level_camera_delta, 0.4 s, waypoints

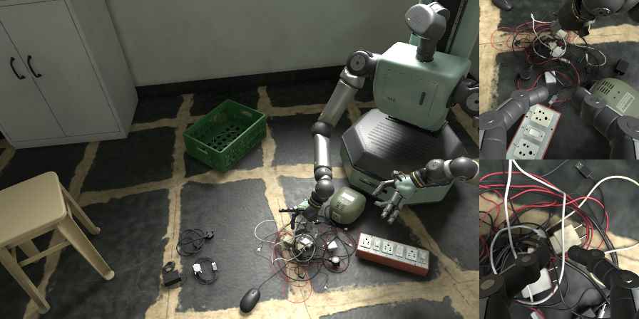R 122 1305 901, -51 83 -22, -46 -5 89, 17, tips 0 -18 145, 23 103 129, 0 16 146, -23 102 129. L 429 1098 877, -77 64 3, 5 1 100, 22, tips 0 21 145, 23 -103 129, 0 -18 146, -23 -103 129. Camera 1405, -7 69 72, 100 9 0

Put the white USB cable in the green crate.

R515520513502505498499t500500500i500500500m500500500r500500500 L500500500500500500499t500500499i500500500m500500500r500500500
